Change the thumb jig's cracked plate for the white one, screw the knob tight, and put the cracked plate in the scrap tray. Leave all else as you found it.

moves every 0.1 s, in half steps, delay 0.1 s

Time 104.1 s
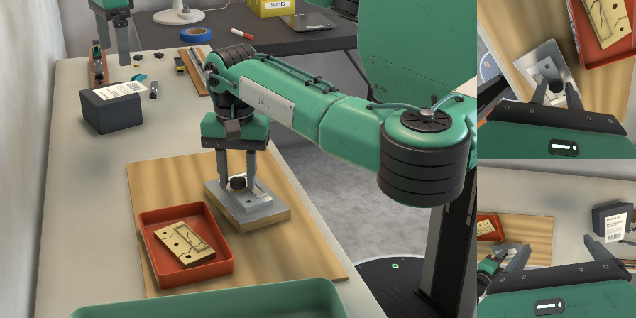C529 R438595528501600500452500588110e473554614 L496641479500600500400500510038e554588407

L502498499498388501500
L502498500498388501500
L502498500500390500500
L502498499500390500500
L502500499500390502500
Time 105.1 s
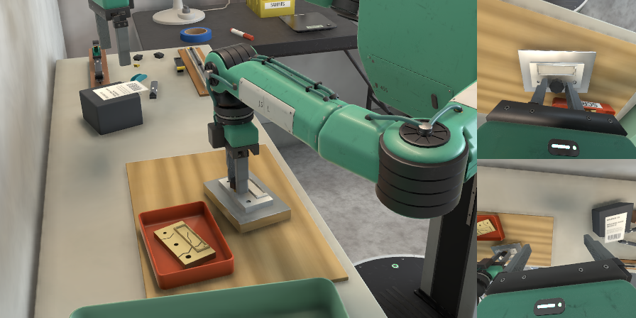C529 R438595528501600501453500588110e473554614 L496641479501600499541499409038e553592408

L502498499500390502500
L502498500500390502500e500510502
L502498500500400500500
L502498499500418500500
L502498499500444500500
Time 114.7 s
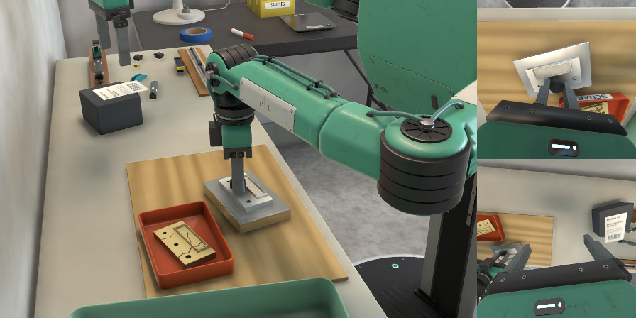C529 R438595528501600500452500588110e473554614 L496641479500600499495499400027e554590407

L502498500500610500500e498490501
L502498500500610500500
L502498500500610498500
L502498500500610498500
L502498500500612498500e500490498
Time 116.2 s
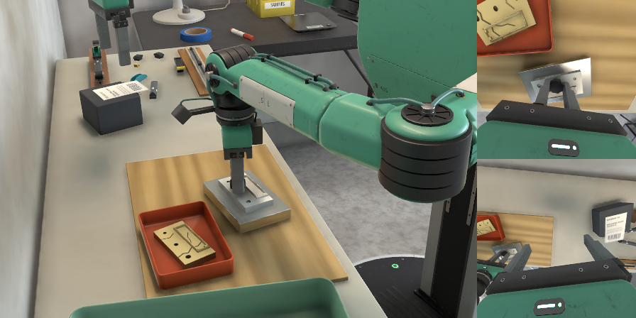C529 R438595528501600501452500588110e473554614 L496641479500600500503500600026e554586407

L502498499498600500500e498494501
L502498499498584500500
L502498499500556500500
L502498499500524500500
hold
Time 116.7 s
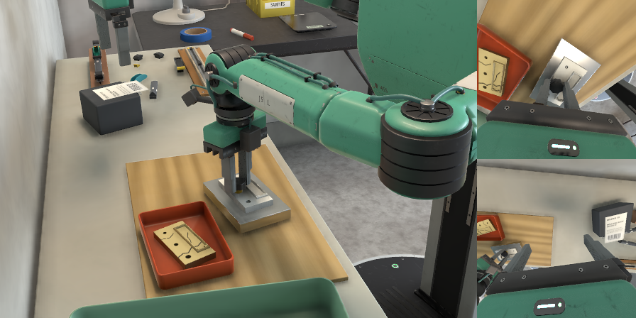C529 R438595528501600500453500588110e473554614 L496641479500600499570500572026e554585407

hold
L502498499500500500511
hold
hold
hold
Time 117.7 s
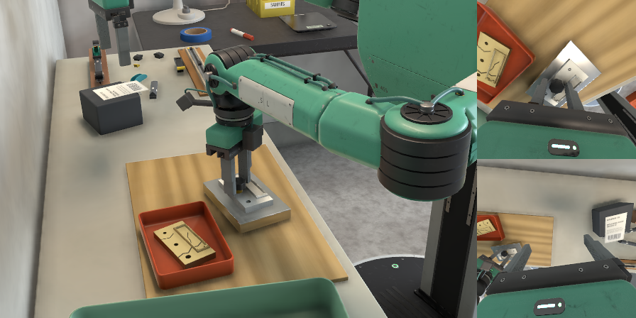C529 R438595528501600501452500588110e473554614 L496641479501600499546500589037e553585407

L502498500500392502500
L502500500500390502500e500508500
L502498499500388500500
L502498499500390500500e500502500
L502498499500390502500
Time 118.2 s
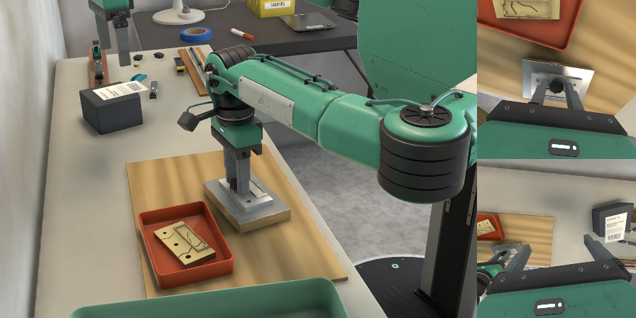C529 R438595528501600501453500588110e473554614 L496641479501600499448501586037e553586407

L502498500500390502500
L504498501500390500500
L502498499500390500500e497502503
L502498499500390500500
L502498500500390502500
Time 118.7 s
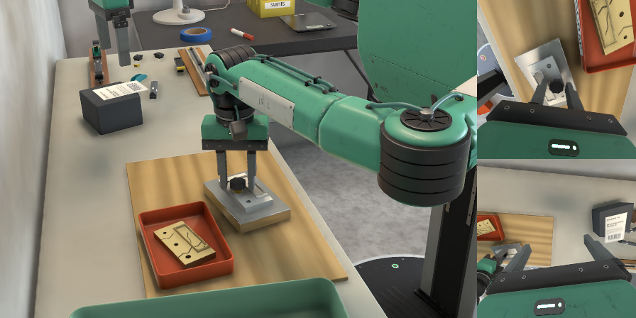C529 R438595528501600501453500588110e473554614 L496641479500600499400500499037e554587407

L502498500500390502500
L502498500500388500500
L502500499500388500500e500504500
L502500499500390500500
L502498499500390500500
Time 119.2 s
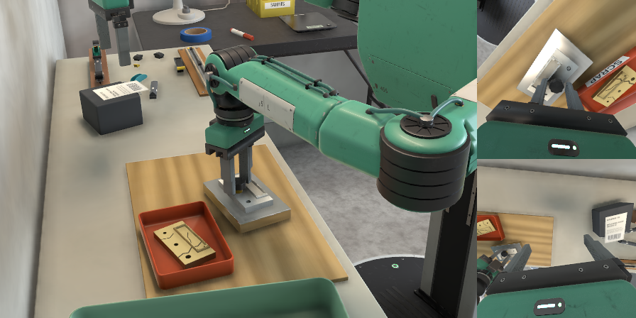C529 R438595528501600501452500588110e473554614 L495641479500600499451499413037e554589407

L502498499500390500500
L502498500500390502500
L502498500500390502500e500506502
L504498501500390500500
L504498499500390500500
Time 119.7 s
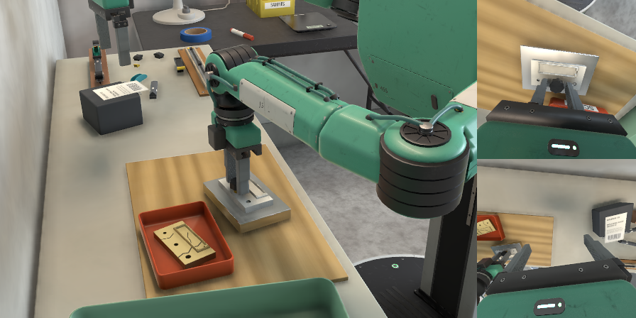C529 R438595528501600501452500588110e473554614 L495641479500600499550499413037e554591407

L502500499500390500500
L500498498500392502500e500508502
L502498500500408502500
L504498501500430500500
L504498501500460500500
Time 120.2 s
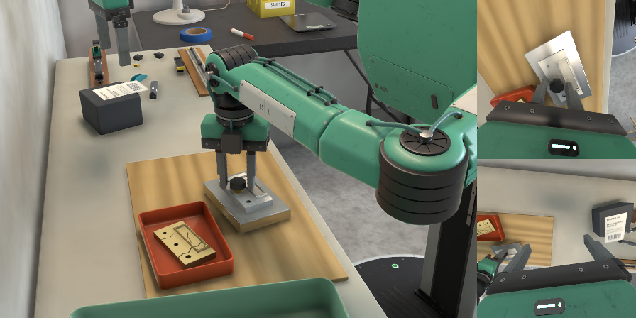C529 R438595528501600501453500588110e473554614 L496641479500600499599500490037e554594408

L502498499
hold
L502498499500500500489
hold
hold
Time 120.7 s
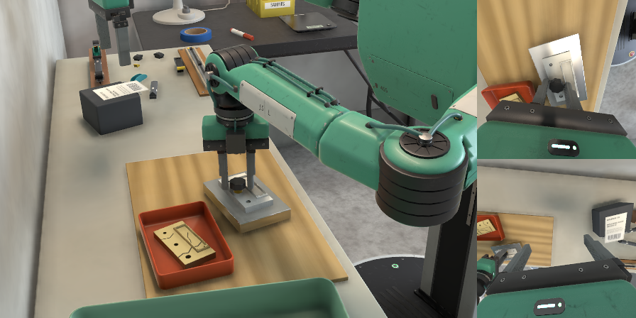C529 R438595528501600501452500588110e473554614 L496641479500600499600500501029e554595408

hold
L502498500500506500500
L502498500500528500500
L502498500500554500500
L502498500500582500500e498488500
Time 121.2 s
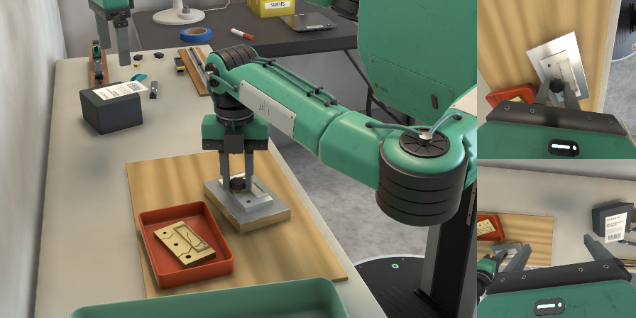C529 R438595528501600501452500588110e473554614 L496641479500600499599500487028e554595408

L502498500500600500500
L502498500500606498500
L502498500500608498500
L502498500500608498500e500492498
L502498500500608500500
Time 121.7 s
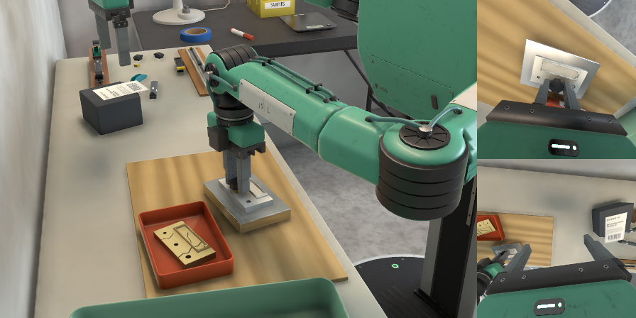C529 R438595528501600501452500588110e473554614 L496641479500600499548499412029e554592408

L502498499500608500500
L502500499500610498500e500492498
L502500499500610498500
L502500499500610500500
L502500499502610500500e500490498
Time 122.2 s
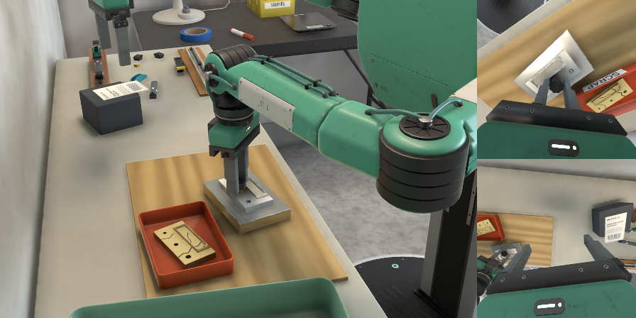C529 R438595528501600500453500588110e473553614 L496641479501600499451499413029e553590407

L502498499500610500500
L502498499500610500500
L502498500500610500500
L502498499500608500500
L502498499500610500500e498490501
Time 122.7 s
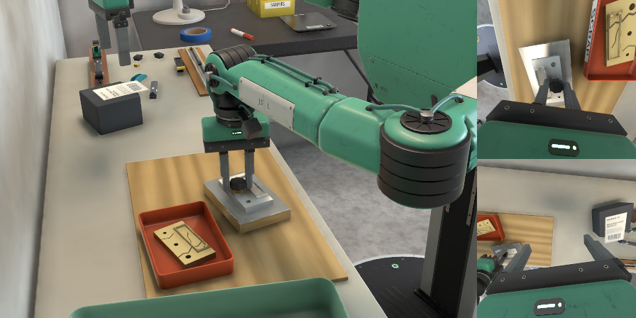C529 R438595528501600500452500588110e473554614 L496641479500600499400500496029e554588407

L502498499500610500500
L502498500500610500500
L504500501500610500500
L504500501500610498500e500496500
L502500499500610498500
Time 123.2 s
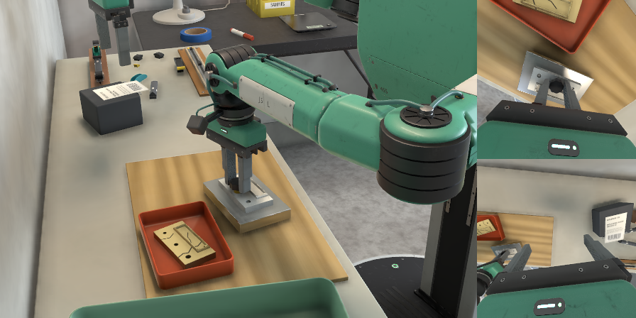C529 R438595528501600500452500588110e473554614 L496641479500600499445501583029e553587407

L502500499502606500500
L502500500502592500500
L502500499500572500500e498492501
L502498499500540500500
L502498499500514500500
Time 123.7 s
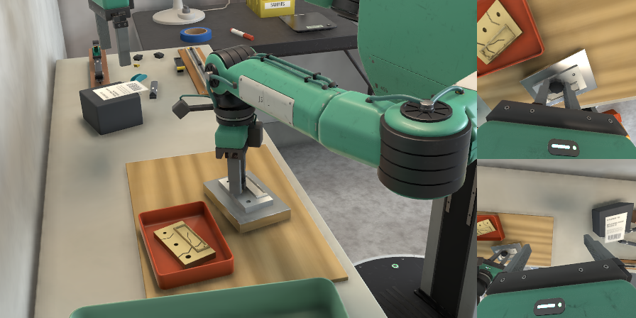C529 R438595528501600501452500588110e473554614 L496641479500600499522501597029e553585407

hold
hold
L502500500500502500494
L502504500500506500500
L502506500500518500500
L502508499500530500500
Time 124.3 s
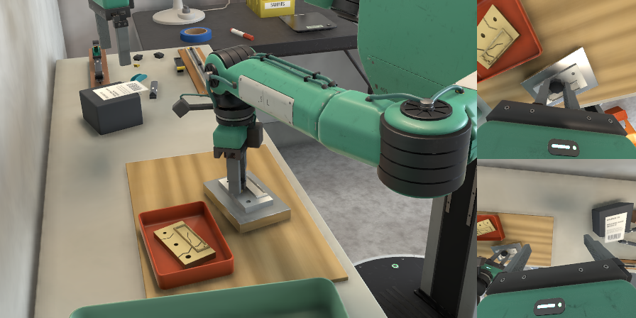C529 R438595528501600500452500588110e473554614 L496641479500600499526501597028e553585407

L502508499500536500500
L502508499500540500500
L502508499500542500500
L502508499500540500500
L504506499500536500500
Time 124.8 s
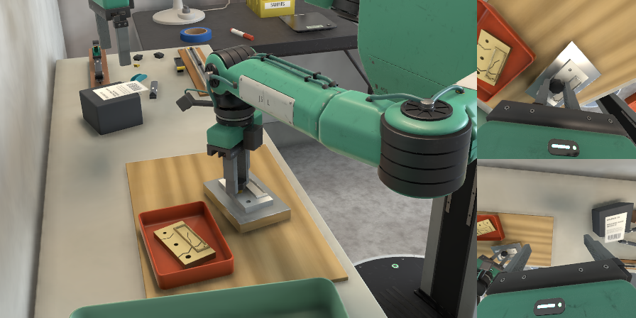C529 R438595528501600500452500588110e473554614 L495641479500600499554501584028e553585407

L504504499500530500500
L502504499500520498500
hold
hold
hold
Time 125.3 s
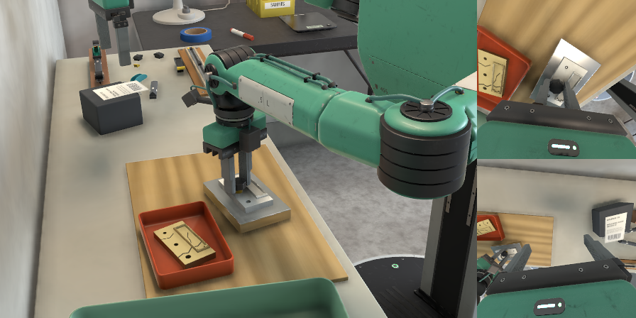C529 R438595528501600500452500588110e473554614 L496641479500600499569500572028e553585407

L502504499500502500522
hold
hold
hold
L504490501
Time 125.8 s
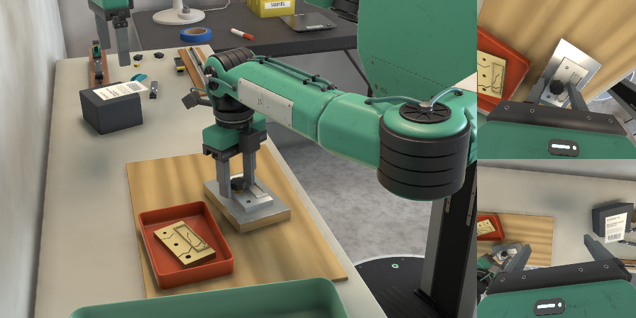C529 R438595528501600501452500588110e473554614 L495642479501600499570500572050e553585407

L504478501500498502500
L502460499500494502500
L502440499500490500500e498466500
L504428499500490500500e500458500
L502426500500490500500
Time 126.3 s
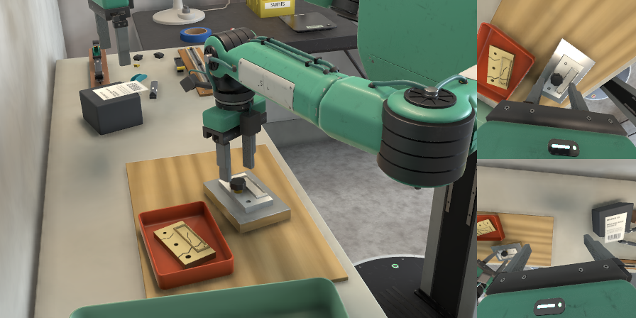C529 R438595528501600501452500588110e473554614 L496632479500600499566501575050e553581407

L502438500500490500500
L502454500500492500500
L502472499
hold
hold
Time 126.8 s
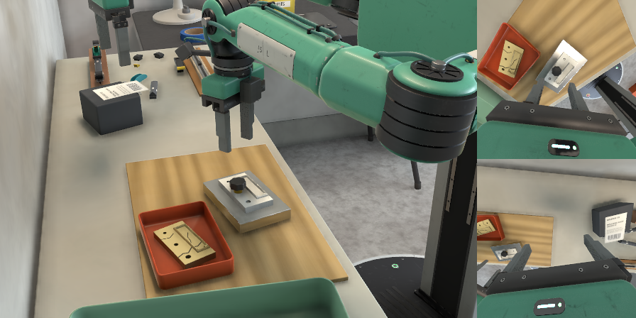C529 R438595528501600501453500588110e473553614 L495619479500600499561501579050e553573407

hold
hold
hold
hold
hold
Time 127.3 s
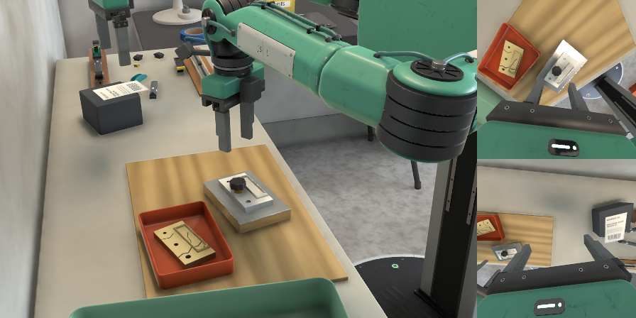C529 R438595528501600501452500588110e473553614 L496620479500600499561501579050e553573407

hold
hold
hold
hold
hold
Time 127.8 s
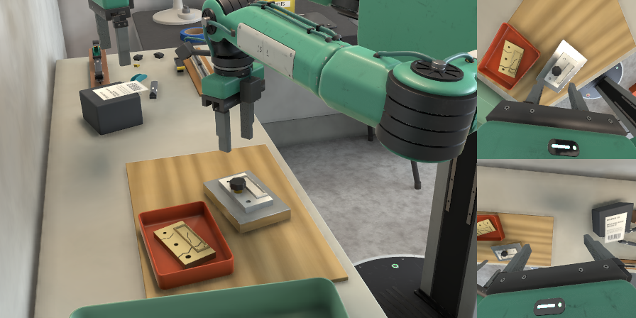C529 R438595528501600501452500588110e473553614 L496620479500600499561501579050e553573407

done
